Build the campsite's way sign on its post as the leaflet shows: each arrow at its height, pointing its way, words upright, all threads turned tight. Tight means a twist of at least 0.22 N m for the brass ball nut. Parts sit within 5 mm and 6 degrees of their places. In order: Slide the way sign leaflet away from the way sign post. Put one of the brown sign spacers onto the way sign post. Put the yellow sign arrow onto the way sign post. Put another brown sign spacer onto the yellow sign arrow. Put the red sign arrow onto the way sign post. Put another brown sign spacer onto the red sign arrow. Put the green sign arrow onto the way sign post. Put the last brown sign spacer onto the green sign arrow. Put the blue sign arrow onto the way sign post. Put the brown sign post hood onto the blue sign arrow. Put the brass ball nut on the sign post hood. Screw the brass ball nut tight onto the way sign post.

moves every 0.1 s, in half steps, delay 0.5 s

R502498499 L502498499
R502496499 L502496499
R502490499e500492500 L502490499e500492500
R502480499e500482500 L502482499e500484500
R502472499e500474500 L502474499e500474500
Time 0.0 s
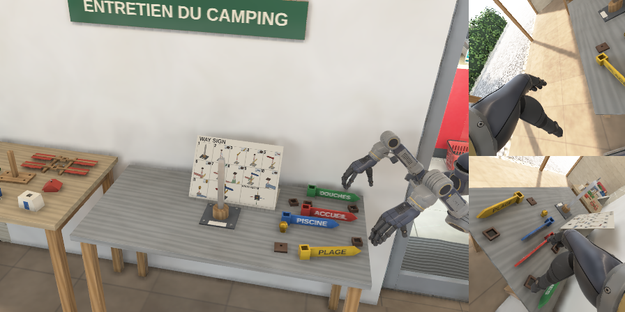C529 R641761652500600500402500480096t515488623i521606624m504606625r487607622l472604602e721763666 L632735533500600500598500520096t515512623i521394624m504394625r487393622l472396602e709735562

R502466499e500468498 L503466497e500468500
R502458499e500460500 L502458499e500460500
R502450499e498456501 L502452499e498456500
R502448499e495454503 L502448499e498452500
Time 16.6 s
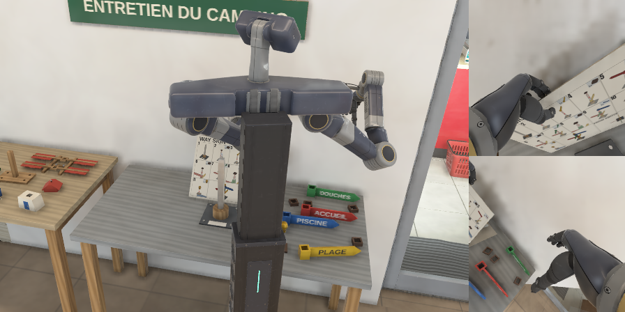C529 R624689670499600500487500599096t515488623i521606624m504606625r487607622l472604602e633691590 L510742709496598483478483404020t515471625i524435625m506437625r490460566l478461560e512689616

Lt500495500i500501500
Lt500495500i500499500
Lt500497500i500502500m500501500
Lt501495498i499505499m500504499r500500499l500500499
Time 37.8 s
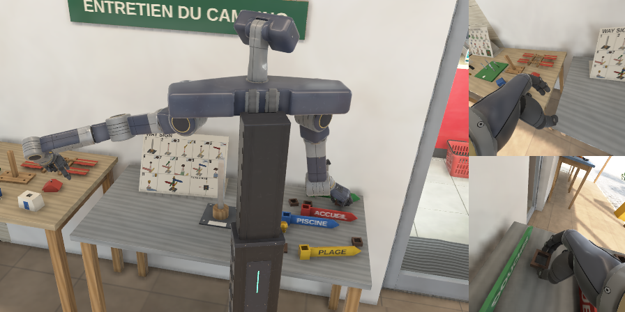C529 R631797675512593535595500468036t515519624i524569625m507570625r490540561l479540555e582724593 L340732615538590520547500412056t515488625i524418625m506417625r490460566l479460559e401676603

R448442502483464502500
R448442502483464502500
R446442502481462502500r499502499l500500499
R444440503482462500500
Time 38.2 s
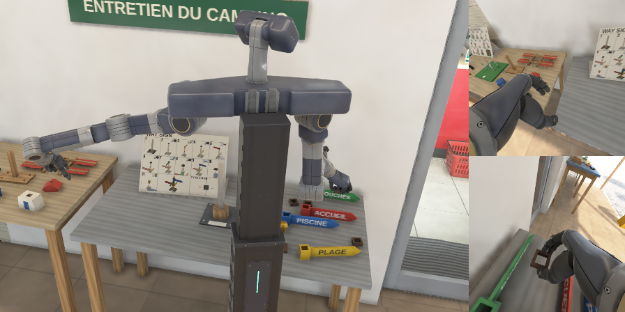C529 R626779674507595531598500480036t515519624i524569625m507570625r490541558l479541552e576725588 L340732614538590520547500412056t515488625i524418625m506417625r490460566l479460559e401676603

R444438503482462498500
R442438503482460496500
R439436504482460496500e531496524
R440436502483460494500e540494532
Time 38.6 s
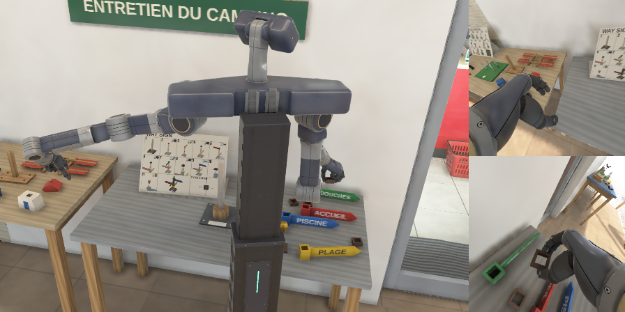C529 R614766675498598520600501506036t515519624i524569625m507570625r490542556l478542551e573725585 L340732615538590520547500412056t515488625i524418625m506417625r490460566l479460559e401676603

R438440500485458494500e533494533
R434442499487456495500
R433448498491454496500
R433454496495454497500
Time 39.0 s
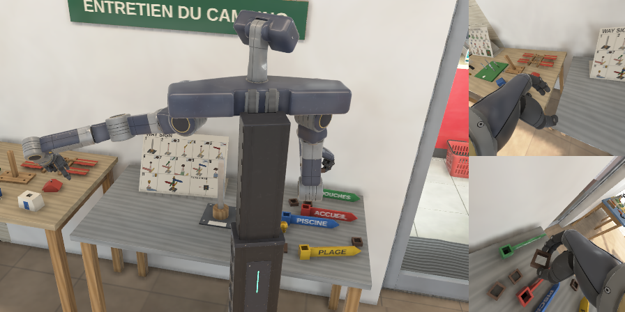C529 R601753675497600505594501535036t515519624i524569625m507570625r490543556l478542551e575725587 L340732615538590520547500412056t515488625i524418625m506417625r490460566l479460559e401676603

R432460492498452500500
R432466492501452502500
R434474490503452505500
R437480489504454509500
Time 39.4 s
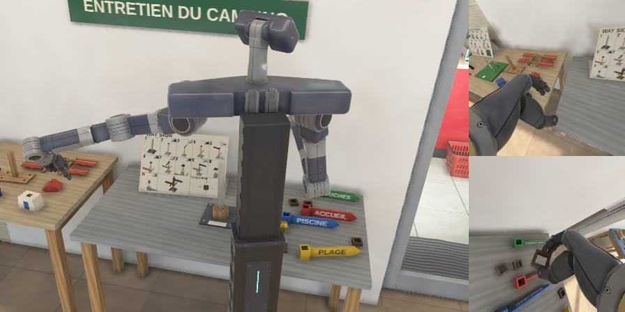C529 R587739675502600493578502562036t515519624i524569625m507570625r490543556l478542551e582724594 L340732615538590520547500412056t515488625i524418625m506417625r490460566l479460559e401676603

R437484489504454511500
R437484489504454511500e499500494
R437484489503454513500e504500499
R439486489503454515500e507498506
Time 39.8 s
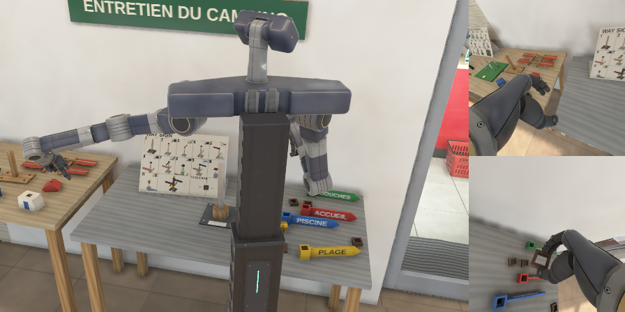C529 R571730674507600493551503586036t515519624i524569625m507570625r490543556l478542551e583724597 L340732615538590520547500412056t515488625i524418625m506417625r490460566l479460559e401676603

R438486491501454513500
R440486492499454512500
R440486492499454514500
R440486492499456514500
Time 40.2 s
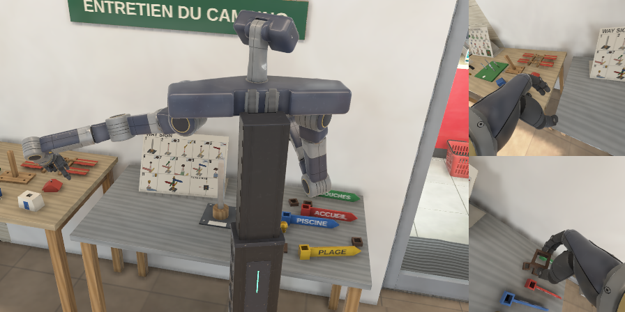C529 R557726672502600497518503598036t515519624i524569625m507570625r490543556l478542551e582724595 L340732615538590520547500412056t515488625i524418625m506417625r490460566l479460559e401676603

R441486490497456512500
R443486490495458511500
R442486492495458511500
R444486493495458511500
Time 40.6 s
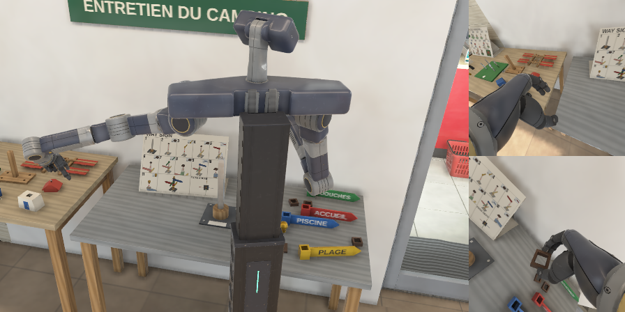C529 R542723670494600497482502598036t515519624i524569625m507570625r490543556l478542551e584723598 L340732615538590520547500412056t515488625i524418625m506417625r490460566l479460559e401676603

R446488493493460511500
R446488493492460508500
R446486493494460509500e502470560
R446488493494462509500e497468557
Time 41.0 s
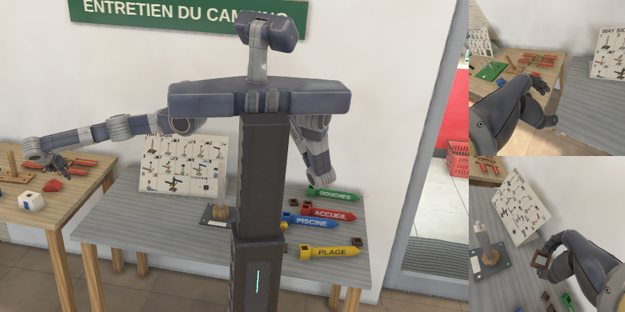C529 R528720668487599491451502587036t515519624i524569625m507570625r490543556l478542551e588720607 L340732615538590520547500412056t515488625i524418625m506417625r490460566l479460559e401676603

R446488493492464506500
R448488494492464506500
R450490492492464506500
R454492493493466504500
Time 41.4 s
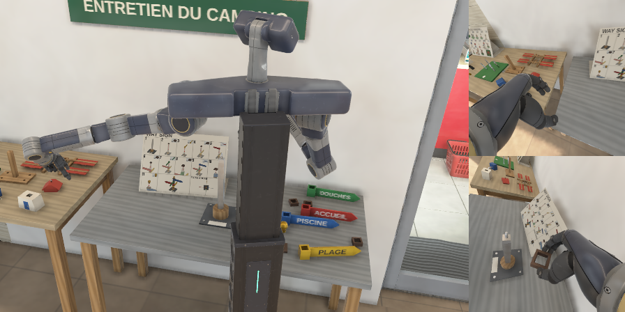C529 R516718666485597481426502567036t515519624i524569625m507570625r490543556l478542551e589716619 L340732615538590520547500412056t515488625i524418625m506417625r490460566l479460559e401676603

R462498495493472504500
R472504495495480503500
R482512496498488501500
R493514496498494501500
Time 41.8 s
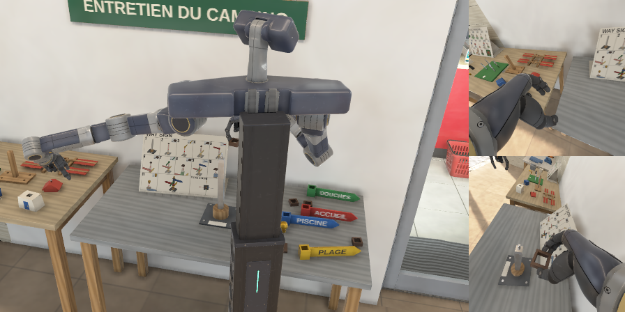C529 R503715665487595472410501543036t515519624i524569625m507570625r490543556l478542551e587709631 L340732615538590520547500412056t515488625i524418625m506417625r490460566l479460559e401676603

R500510498
hold
Rt502512498i499493498m499496499
hold
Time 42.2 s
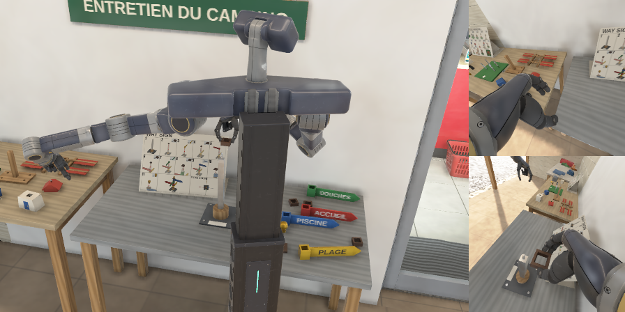C529 R494715663492593465403500523036t515519624i524569625m507570625r490543556l478542551e581704638 L340732615538590520547500412056t515488625i524418625m506417625r490460566l479460559e401676603

hold
hold
hold
hold
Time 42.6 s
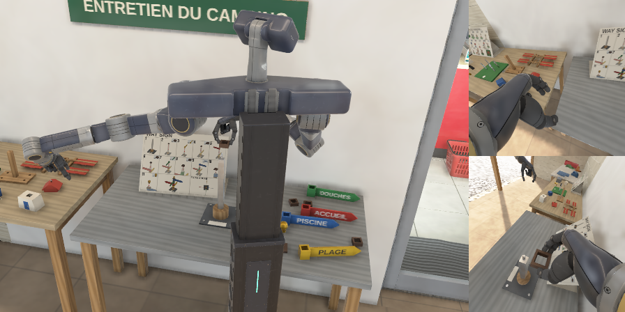C529 R493717663493593463402500520036t515519624i524569625m507570625r490543556l478542551e580704638 L340732615538590520547500412056t515488625i524418625m506417625r490460566l479460559e401676603

hold
R498500481
R496502466
R494504457
R492506455
R494510464498502501500
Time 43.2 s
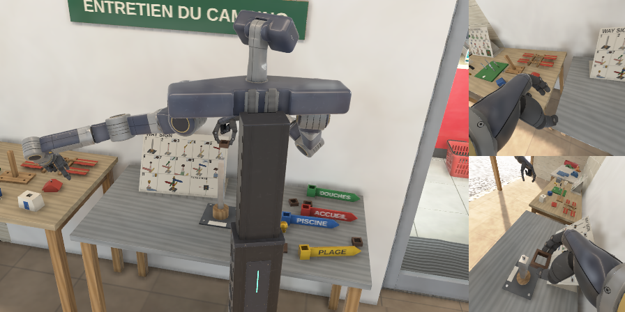C529 R493717663492593463402500520036t516519624i523569625m506570625r490543556l478542551e580704638 L340732615538590520547500412056t515488625i524418625m506417625r490460566l479460559e401676603

R498512475t500512499m500496500
R501518486
R501524494
R502526499
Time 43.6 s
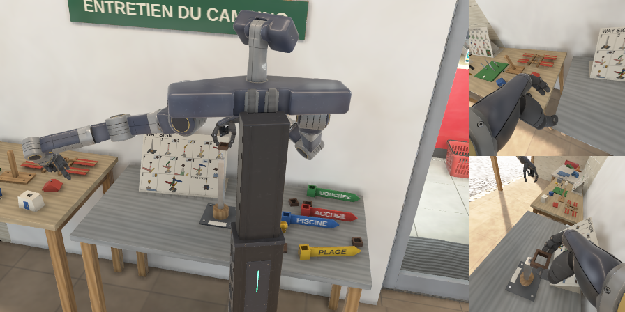C529 R492718658492593463402500520036t516519624i523569625m506570625r490543556l478542551e580706636 L340732615538590520547500412056t515488625i524418625m506417625r490460566l479460559e401676603

R502524499
R502522499
R502522499
R503524497e505502495
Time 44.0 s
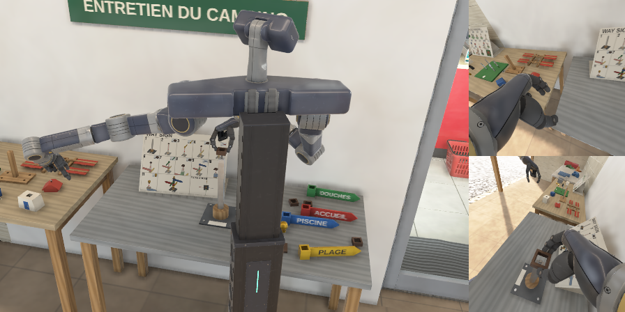C529 R491721652492592462402500521036t515519625i523569625m506570626r490543556l478542551e580710632 L340732615538590520547500412056t515488625i524418625m506417625r490460566l479460559e401676603

R502528499e506504493
R502534499
R503544497
R502562499
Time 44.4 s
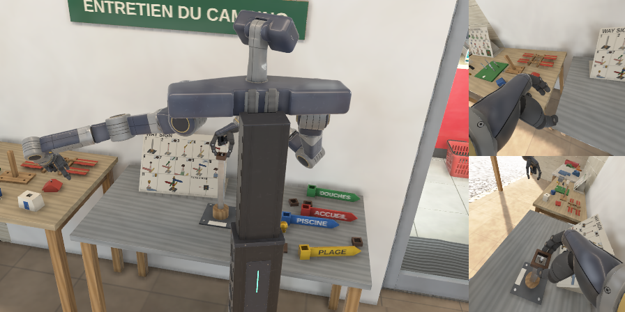C529 R491726652492592462402500521036t515519625i523569625m506570626r490543556l478542551e580712629 L340732615538590520547500412056t515488625i524418625m506417625r490460566l479460559e401676603

R502578499
R503584497
R502584499
R502584499
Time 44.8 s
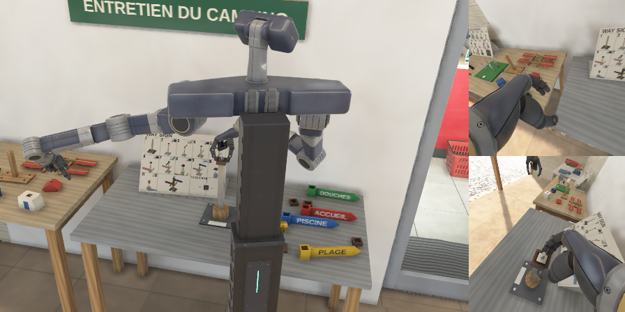C529 R491733652492592462402500521036t515519625i523569625m506570626r490543556l478542551e581713627 L340732615538590520547500412056t515488625i524418625m506417625r490460566l479460559e401676603

R502584499
R502584499
R502584499e492500500
R502582499
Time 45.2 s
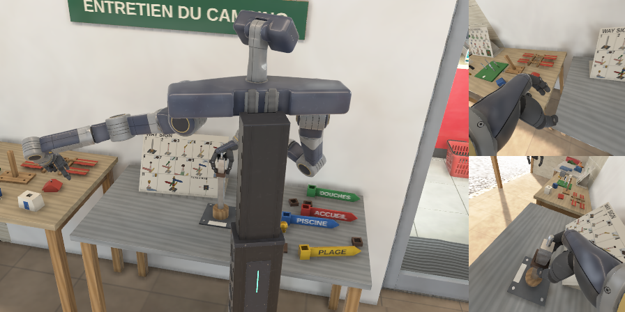C529 R491749652492592462402500521036t515519625i523569625m506570626r490543556l478542551e580717620 L340732615538590520547500412056t515488625i524418625m506417625r490460566l479460559e401676603

R502578499
R500566498502500500500
R502550499
R502530499
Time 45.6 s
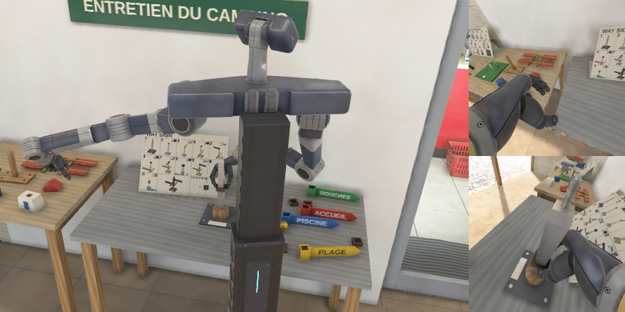C529 R491768652492592462402500521036t515519625i523569625m506570626r490543556l478542551e578719616 L340732615538590520547500412056t515488625i524418625m506417625r490460566l479460559e401676603

R502516499
hold
hold
R502502499t501509498i500495499m500497499
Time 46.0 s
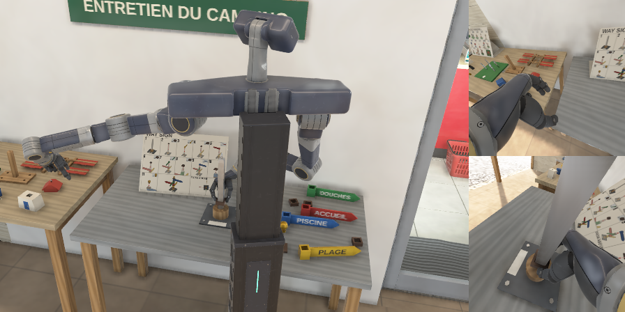C529 R491785652492592462402500521036t515519625i523569625m506570626r490543556l478542551e575719617 L340732615538590520547500412056t515488625i524418625m506417625r490460566l479460559e401676603

Rt500503500i500498500m500499500
Rt500499500i500501500m500501500
R502500499t500498500i500502500m500503500
R502498499t500497500i500504500m500504500
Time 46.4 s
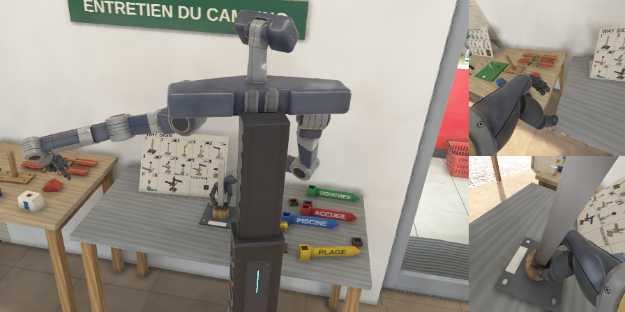C529 R491789652492592463402500521036t515519625i523569625m506570626r490543556l478542551e574718618 L340732615538590520547500412056t515488625i524418625m506417625r490460566l479460559e401676603

R502494499t500496500i500505500m500505500
R504482509t500490499i500512500m500514500r500498504l501499504
R507466522t500492499i500512500r500499504l500499503
R512446536t500495499r500498507l501498506
R519434542500502498500t500499500l500499503
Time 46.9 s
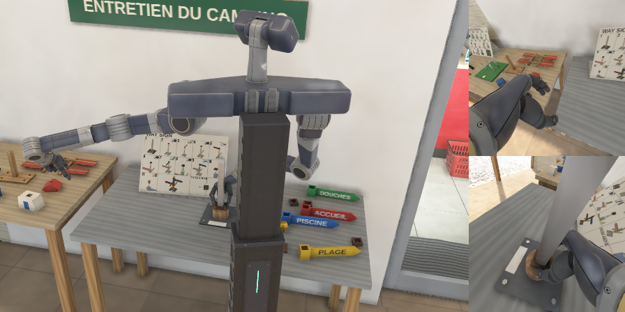C529 R491789652492592463402500521039t515516625i524571625m506571625r490543556l478542551e574718618 L340732615538590520547500412056t515488625i524418625m506417625r490460566l479460559e401676603

R540436532500512492500r500500504l500500503
R563450513499520487500r500500502l500500502e541506477
R576472491498526483500r500500502
R580490476496528481500
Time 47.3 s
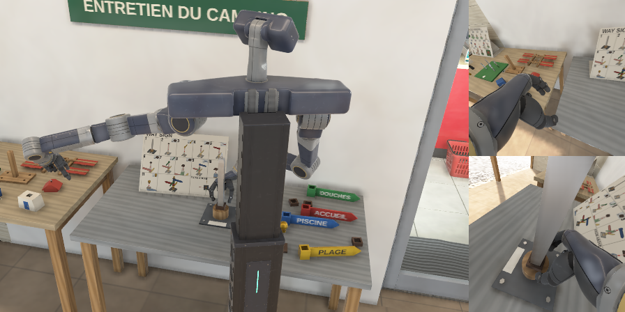C529 R491784655492592463402500521061t515508624i524583625m506584625r490542559l478540554e574718619 L340732615538590520547500412056t515488625i524418625m506417625r490460566l479460559e401676603

R579500470494528480500l501500501
R579502470494530482500r500499501l501500501 L502498499
R577500471492530482500
R577500471493528480500
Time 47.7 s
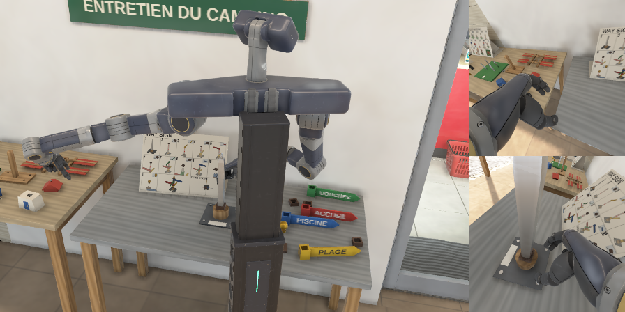C529 R501772662494593464405506531063t515508624i524585625m506586625r490541564l478540558e580718618 L340732615538590520547500412056t515488625i524418625m506417625r490460566l479460559e401676603

R579502472490526481500
R581502470490528481500
R581502470490528483500
R582502468488528483500
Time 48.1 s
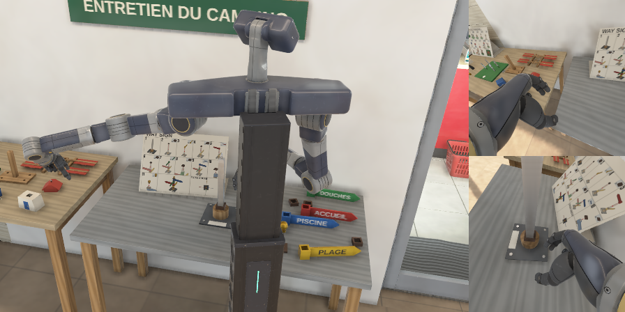C529 R518772656498592461417520552063t515508624i524585625m506586625r490540565l479539559e583723600 L340732614538590520547500412056t515488625i524418625m506417625r490460566l479460559e401676603

R585502463489528485500
R588502457491528487500
R588502449494526490500e425484470
R589502439498526493500
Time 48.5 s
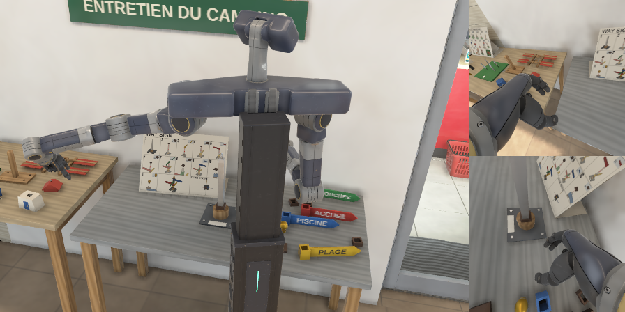C529 R535772650501590456433533567063t515508624i524585625m506586625r490540566l479539559e573725584 L340732615538590520547500412056t515488625i524418625m506417625r490460566l479460559e401676603

R585502430503524497500
R580504424509522498500
R575504419515520497500
R568504413519516498500
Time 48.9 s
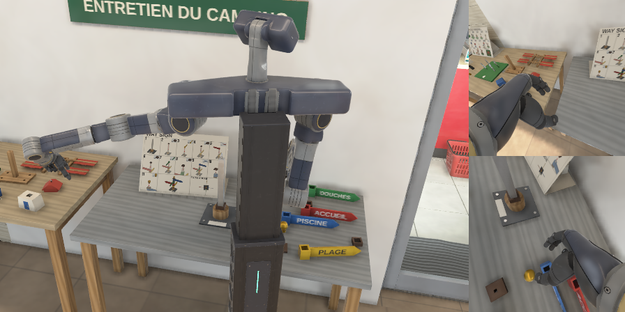C529 R554772642499586450453544577063t515508624i524585625m506586625r490540566l479539559e559724575 L340732615538590520547500412056t515488625i524418625m506417625r490460566l479460559e401676603

R565504409523514499500e444474511
R562502406525514500500e459484527
R559502407527514500500
R557506407529514501500
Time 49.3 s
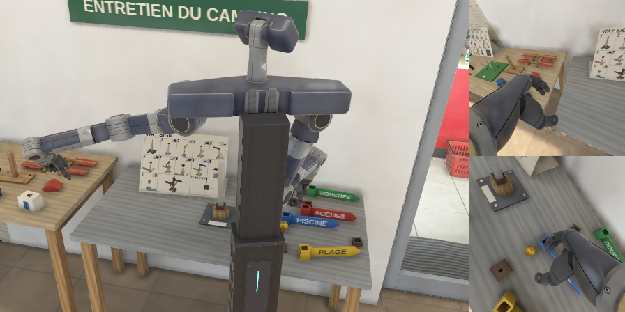C529 R571772628491589455469541586063t515508624i524585625m506586625r490540566l479539559e542719570 L340732615538590520547500412056t515488625i524418625m506417625r490460566l479460559e401676603

R554512410527514498500
R549518415525514498500
R536528435519510498500e540524530
R523536456513506499500
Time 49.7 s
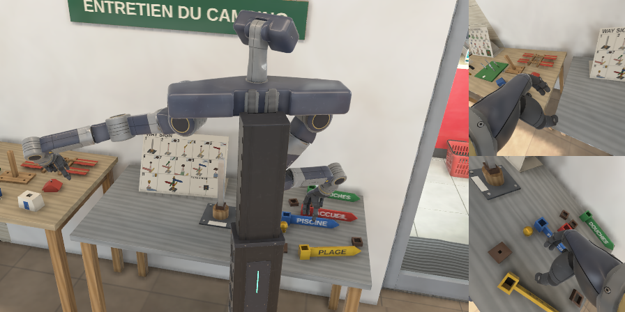C529 R585773609487595473480524595063t515508624i524585625m506586625r490540566l479539559e531713572 L340732615538590520547500412056t515488625i524418625m506417625r490460566l479460559e401676603

R509534478
R502524492
R499512498
R500504498500500500500
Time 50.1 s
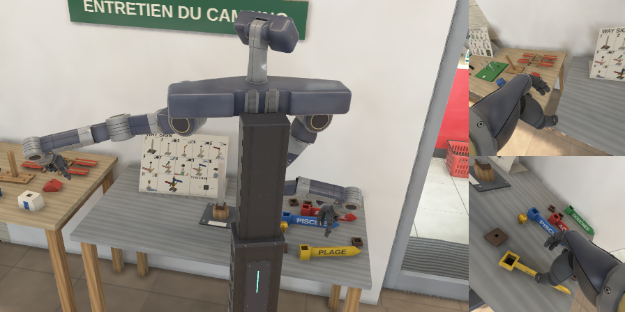C529 R596776592486599495491504600063t515508624i524585625m506586625r490540566l479539559e535717580 L340732615538590520547500412056t515488625i524418625m506417625r490460566l479460559e401676603

hold
hold
R500514498t500505500i500494500m500495500
R498530500
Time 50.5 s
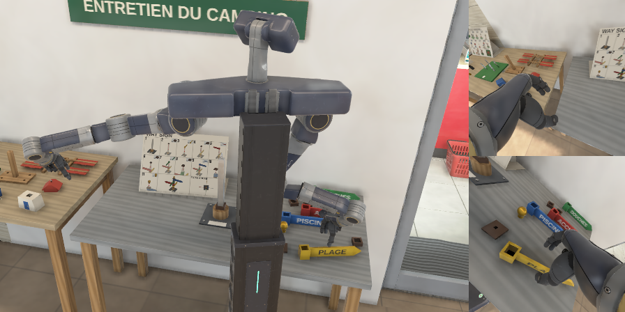C529 R597782588486599499492500600063t515508624i524585625m506586625r490540566l479539559e540720582 L340732615538590520547500412056t515488625i524418625m506417625r490460566l479460559e401676603

R496546499t500505500m500495500
R496554499t500504500i500495500m500495500
R496550499t500504500i500495500m500495500
R497538497t500504500i500495500m500495500
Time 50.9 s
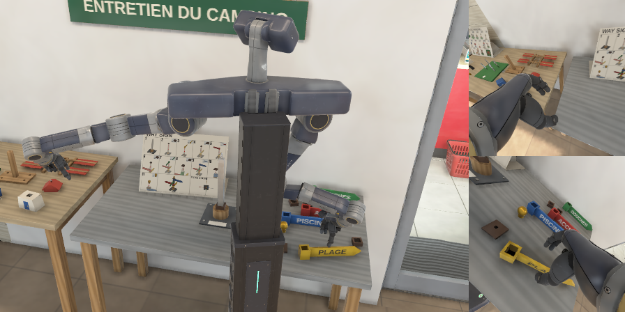C529 R597783588486599499492500600062t515508624i524585625m506586625r490540566l479539559e540720582 L340732615538590520547500412056t515488625i524418625m506417625r490460566l479460559e401676603

R499524498t500504500i500495500m500495500
R500514498t500504500i500495500m500495500
Rt500504500i500496500m500495500
Rt500504500i500496500m500495500
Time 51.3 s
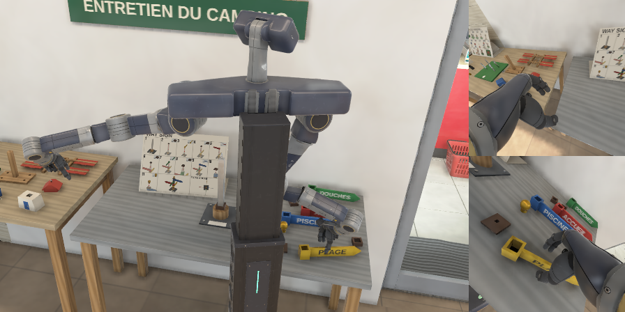C529 R596793588486599499492500600050t515514624i524578625m506579625r490540566l479539559e541720582 L340732615538590520547500412056t515488625i524418625m506417625r490460566l479460559e401676603

Rt500504500i500496500m500495500
Rt500505500i500496500m500495500
Rt500505500i500496500m500495500
Rt500505500i500496500m500495500
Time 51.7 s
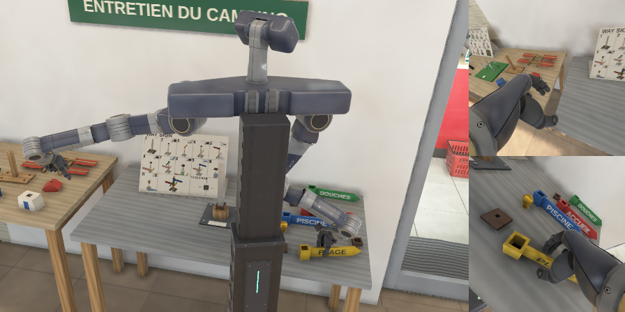C529 R595798588486599499492500600039t515518624i524571625m506573625r490540566l479539559e542720582 L340732615538590520547500412056t515488625i524418625m506417625r490460566l479460559e401676603

Rt500505500i500496500m500495500
Rt500505500i500495500m500495500
Rt500505500i500495500m500495500
Rt500505500i500495500m500495500
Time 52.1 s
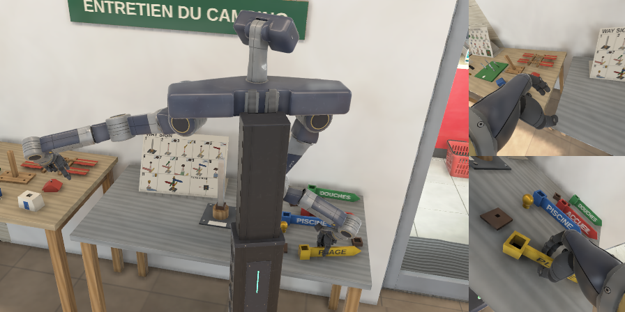C529 R595797588486599499492500600028t515523624i524567625m506567625r490540566l479539559e542720582 L340732615538590520547500412056t515488625i524418625m506417625r490460566l479460559e401676603

Rt500505500i500495500m500495500
Rt500505500i500495500m500495500
Rt500505500i500495500m500500499
Rt500505500i500495500m500502500
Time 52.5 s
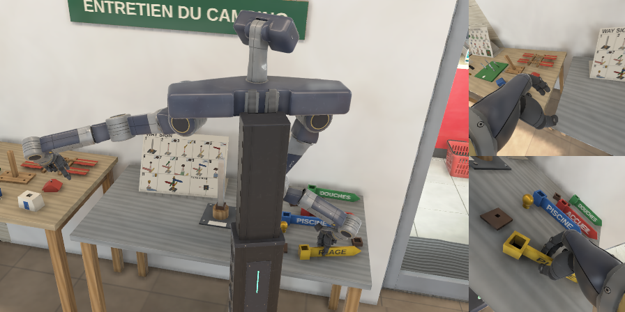C529 R595797588486599499492500600017t515529625i524561625m506561625r490540566l479539559e542720582 L340732615538590520547500412056t515488625i524418625m506417625r490460566l479460559e401676603

Rt500504499i499498499m500497499
Rt501510496i498495497m500494498r500501498l500500499
Rt501515494i498493496m500491496r500500497l500500497
Rt501516494i498492497l501500497
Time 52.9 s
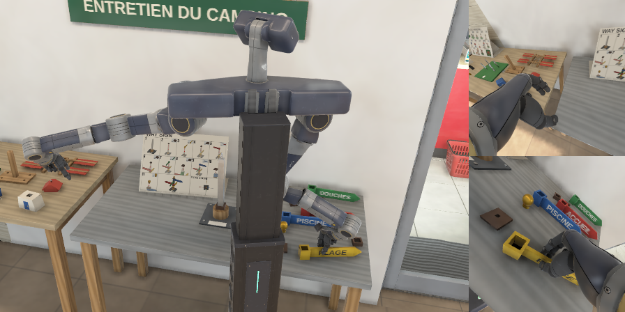C529 R595797588486599499492500600006t515534625i524556626m506555626r490540566l479539559e542720582 L340732615538590520547500412056t515488625i524418625m506417625r490460566l479460559e401676603

R502498499r500500497
R502486499m499493497r500500497l501501498
R500470498l500500498
R500450500r500500497l500500498e485492505
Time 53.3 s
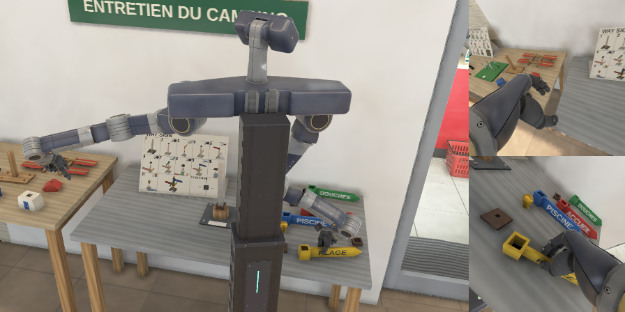C529 R595797588486599499492500600004t515536624i523555625m506555625r490540565l479539559e542720582 L340732615538590520547500412056t515488625i524418625m506417625r490460566l479460559e401676603

R503430503l500500498
R505414515502498500500
R507412532502494500500r500501498l500501498
R512438562504488501500
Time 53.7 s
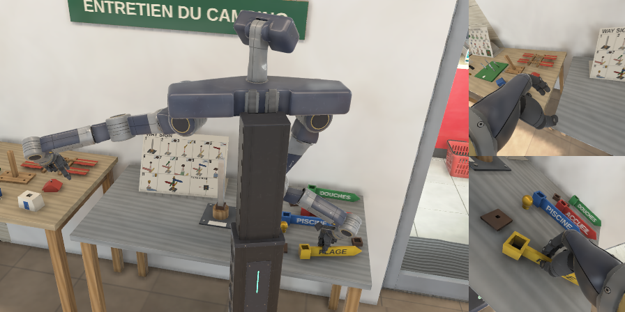C529 R595795588486599499492500600003t515536624i523555625m507554625r490540561l479540555e542720582 L340732615538590520547500412056t515488625i524418625m506417625r490460566l479460559e401676603

R517468591506482501500
R520486604508480502500t502515495r500501499l500501499
R520492607508482502500
R518494607508482502500
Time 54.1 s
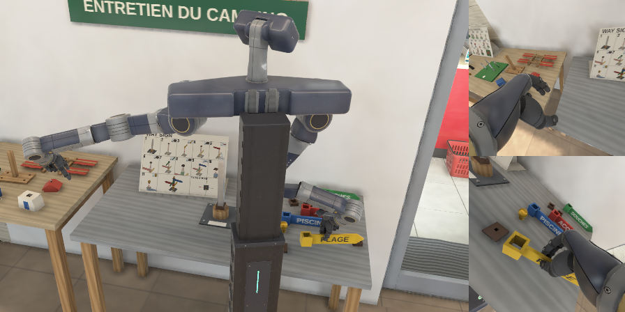C529 R596779590487599500491499600003t515536624i523555625m507554625r490540559l479540553e538718582 L340732615538590520547500412056t515488625i524418625m506417625r490460566l479460559e401676603

R516492607508480502500r500501499
R512488606508480502500
R503484606508478502500
R492478603508478502500
